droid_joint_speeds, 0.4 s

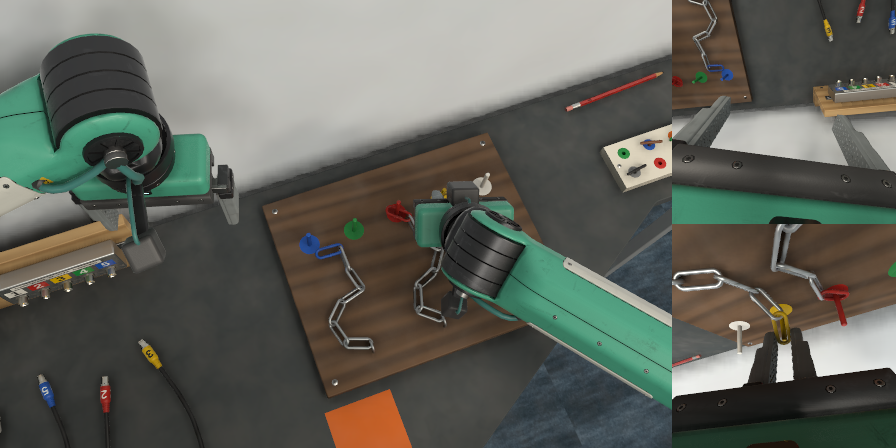R joints 85 61 -95 112 -130 61 -116, 659 -324 51, 63 -1 -78, 2 100 0, 15. L joints 97 14 -73 86 -85 108 -106, 578 -6 246, 0 0 -100, 0 100 0, 110. Torso joints 545. Camera 327 -156 848, 36 -2 -93, -6 -100 0

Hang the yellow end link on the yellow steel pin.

[0.06, -0.05, 0.01, -0.10, 0.09, 0.00, -0.08, 0.90, 0.04, -0.01, 0.02, -0.03, 0.03, 0.03, 0.00, 0.00, -0.025]
